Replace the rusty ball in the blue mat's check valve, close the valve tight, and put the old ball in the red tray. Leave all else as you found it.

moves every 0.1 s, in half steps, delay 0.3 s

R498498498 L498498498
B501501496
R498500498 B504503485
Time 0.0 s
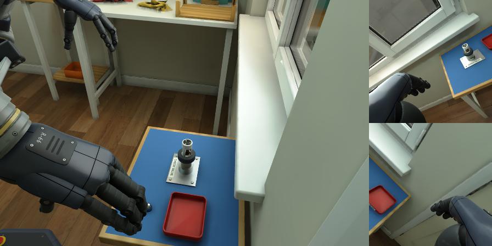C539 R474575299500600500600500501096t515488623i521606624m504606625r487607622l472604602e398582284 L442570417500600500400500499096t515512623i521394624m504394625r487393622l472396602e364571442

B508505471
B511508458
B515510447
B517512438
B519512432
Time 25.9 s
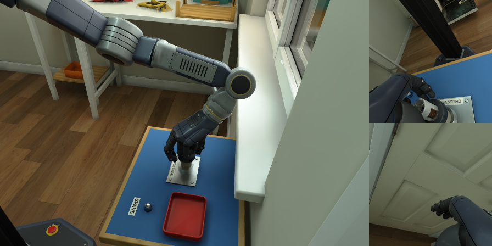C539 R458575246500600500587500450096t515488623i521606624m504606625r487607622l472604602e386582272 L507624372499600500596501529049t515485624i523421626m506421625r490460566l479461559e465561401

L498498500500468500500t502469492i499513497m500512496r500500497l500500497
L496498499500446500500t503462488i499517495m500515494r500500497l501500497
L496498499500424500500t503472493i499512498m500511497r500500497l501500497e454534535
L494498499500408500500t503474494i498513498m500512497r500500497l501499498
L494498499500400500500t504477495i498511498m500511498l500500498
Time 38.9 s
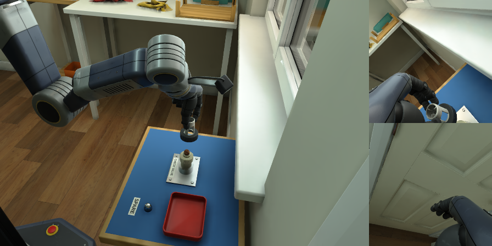C539 R458575246500600500587500450096t515488623i521606624m504606625r487607622l472604602e386582272 L509601380499600500463500407018t515471624i525438625m506438625r490457556l478458551e432587376

L501566528500538500500
L498580513500538498500
L498584502500538498500
L497568496500538498500
L497550496500534498500
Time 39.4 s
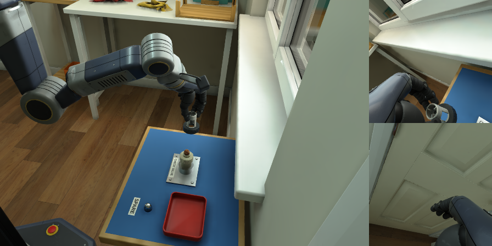C539 R458575246500600500587500450096t515488623i521606624m504606625r487607622l472604602e386582272 L511609395499600500435500424018t515471624i525438625m506438625r490457556l478458551e420591382

L498536498500522500500
L496526501
L498514500t504477492i496515495
hold
L498498498500500498500
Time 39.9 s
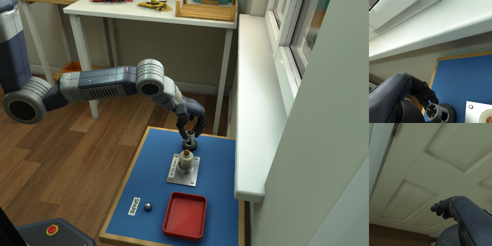C539 R458575246500600500587500450096t515488623i521606624m504606625r487607622l472604602e386582272 L511628396500600501413500451018t515471624i525438625m506438625r490457556l478458551e410592383

hold
hold
Lt501481494i499512496m500508497
Lt500493498i499505499m500503499
Lt500501500i500499500m500499500
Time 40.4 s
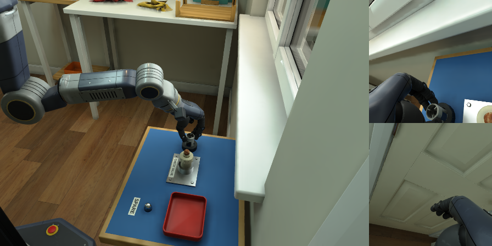C539 R458575246500600500587500450096t515488623i521606624m504606625r487607622l472604602e386582272 L511630396500600500413500451018t516471624i523437626m506439625r490457556l478458551e409592383

L498496500t500502500i499498500m500498500
L498476500t500503500i500497500m500497500
L498454498500502500500t500503500i500496500m500496500
L498438490500512500500t500506500i500493500m500492500r500502503l500501503
L496436480500522500500t499503500r500502506
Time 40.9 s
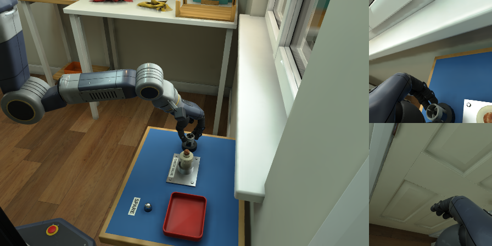C539 R458575246500600500587500450096t515488623i521606624m504606625r487607622l472604602e386582272 L511630396500600500413500451022t516473624i523436626m506437625r490457556l478458551e409592383

L493452461500526500500r500502506l501502506
L490472439500528500500m501499500r500500503
L488488427500528502500r500500502l500500503
L488500423498528502500r500500502l500500502
L490514437498528500500l500500502
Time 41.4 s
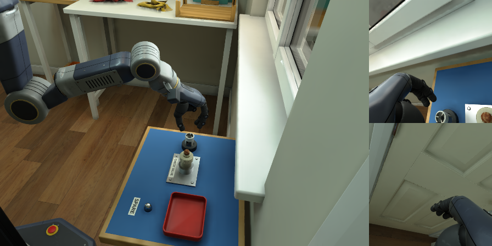C539 R458575246500600500587500450096t515488623i521606624m504606625r487607622l472604602e386582272 L510616391501600500407501464035t515478624i523428626m506429625r490460561l478460555e411592383

L494524456500526498500i501501499r500500502
L496532478500516500500r500500502
L497534493r500500502
L498522500
hold
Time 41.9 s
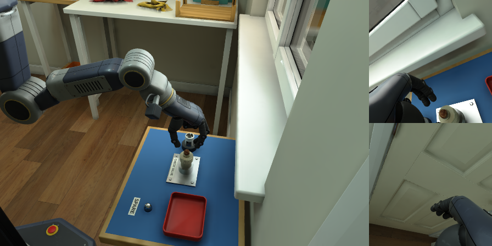C539 R458575246500600500587500450096t515488623i521606624m504606625r487607622l472604602e386582272 L508617373500600501401500490035t515478624i523428626m507429625r490460564l478461559e408592383

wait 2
L498498500
Lt500497500i500503500m500504500
Lt500496500m500505500
Li500503500m500505500
Lt500497500i500503500m500505500
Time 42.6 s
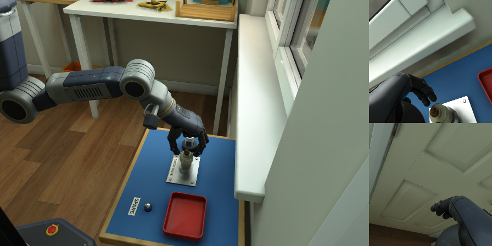C539 R458575246500600500587500450096t515488623i521606624m504606625r487607622l472604602e386582272 L507622372500600500400500492034t515478624i524429625m507429625r490460566l478461559e407592383

Lt500497500i500503500m500505500
Lt500497500i500503500m500505500
Lt500497500i500503500m500505500
Lt500497500i500503500m500505500
Lt500497500i500503500m500505500
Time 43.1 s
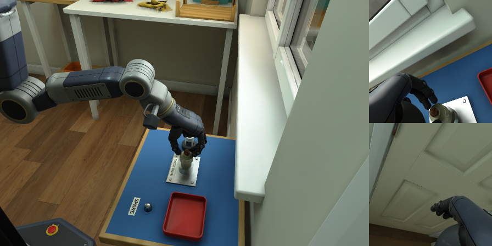C539 R458575246500600500587500450096t515488623i521606624m504606625r487607622l472604602e386582272 L507622372500600500400500492024t515473624i524433625m507436625r490460566l478461559e407592383

Lt500496501i500503501m500505500
Lt500496500i500504500m500500499
Lt500496500i500504500m500500499
Lt500499500i500506500
hold
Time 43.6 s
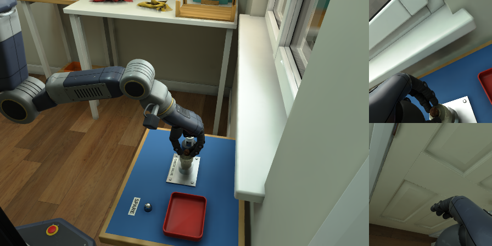C539 R458575246500600500587500450096t515488623i521606624m504606625r487607622l472604602e386582272 L508622373500600500400500492014t515469624i524438625m507442626r490460566l478461559e407592383

Lt500496499i499501499m500502499
Lt501489497i498502498m499505498r500500498l501500499
Lt501487496i498503498m499506498r500500497l501500497
hold
L498496500i499506498r500500497
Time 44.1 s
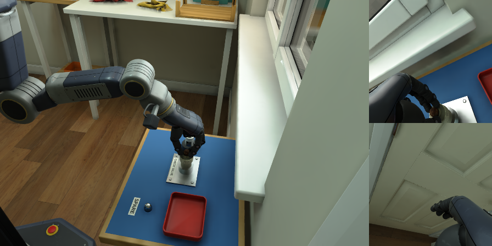C539 R458575246500600500587500450096t515488623i521606624m504606625r487607622l472604602e386582272 L507622372500600500400500492011t515468625i525442626m507441625r490460566l478461559e407592383

L498484500t500491497m500506497r500500497l501500498
L497470496l501500498
L497472484r500500497l500500498
L498482468t500490497m500505498l500500498
L496492448
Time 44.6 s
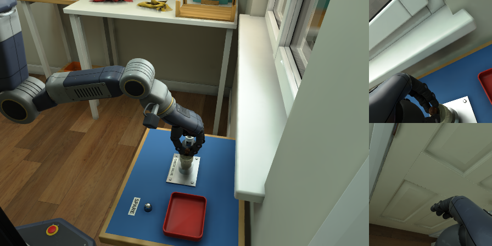C539 R458575246500600500587500450096t515488623i521606624m504606625r487607622l472604602e386582272 L507621372500600500400500492008t516465624i523441625m506442625r490460562l479460556e407592383

L496502434t500489497r500499497l500499498
L494516424l500499498
L495528420m500506497
L495538421t501488496i499506498r500499499l500499499
L495542428
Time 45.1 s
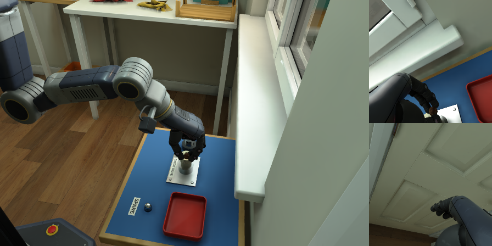C539 R458575246500600500587500450096t515488623i521606624m504606625r487607622l472604602e386582272 L507617361500600500400500492008t515465624i523442625m506442625r490460559l479460553e410592383

L496536444t501487496i499507498r500498499l500499499
L495524462m499507497
L497512482
hold
L498498500t500486495
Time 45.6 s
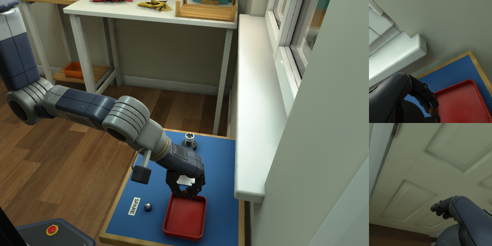C539 R458575246500600500587500450096t515488623i521606624m504606625r487607622l472604602e386582272 L506627341500600501400500492008t515465624i524442625m507442625r490458556l478459551e414591381

hold
L498502500
L498516500
L498530502
L498532502
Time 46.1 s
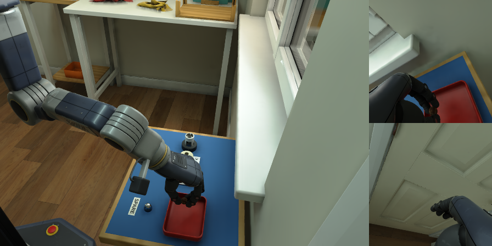C539 R458575246500600500587500450096t515488623i521606624m504606625r487607622l472604602e386582272 L505629339500600500400500492007t515464624i524442625m506443625r490457556l478458551e415591381

L498528502
L498516500
L498504500
hold
hold
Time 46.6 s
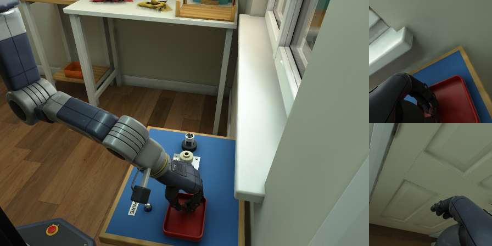C539 R458575246500600500587500450096t515488623i521606624m504606625r487607622l472604602e386582272 L505636339500600500400500492007t515464624i524442625m506443625r490457556l478458551e414591381

hold
hold
L498498502i498508497
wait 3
Lt500493498i499504499m500504499
Lt501500500i501500500m500501500
Lt500501500i500498500m500499500
L500496500t500502500i500497500m500497500
L500480500t500503500i499496500m500496500
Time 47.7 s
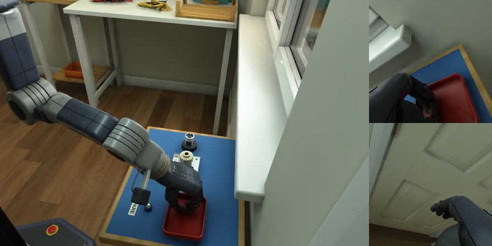C539 R458575246500600500587500450096t515488623i521606624m504606625r487607622l472604602e386582272 L505637339500600500400500492007t515465624i523442625m506443625r490457556l478458551e414591381

L496464501t500508500i500492500m500491500r500501502l500501501
L488460502r500503503l501503503
L480466502r500502506l501502505
L464480503r500501504
L448494504m501499500r500500503l500500502
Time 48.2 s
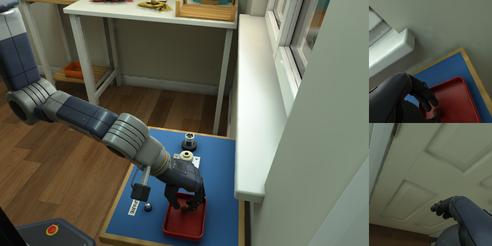C539 R458575246500600500587500450096t515488623i521606624m504606625r487607622l472604602e386582272 L505633339500600500400500492017t515469624i523437625m506438625r490458556l478458551e414591381

L432502505r500500502l500500503
L421504505r500500502
L434504504r500500502l500500503
L454502503r500500502
L476502501r500500502
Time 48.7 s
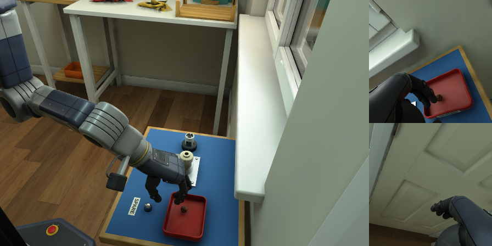C539 R458575246500600500587500450096t515488623i521606624m504606625r487607622l472604602e386582272 L494628340500600500400500492028t515475624i524432625m506432625r490460562l478461556e405592385

L492502501500500500500r500500502l501500501
hold
hold
L500516502t500499500m500501500
L502534502t500495499i500503499m500503499r500500499l500500499
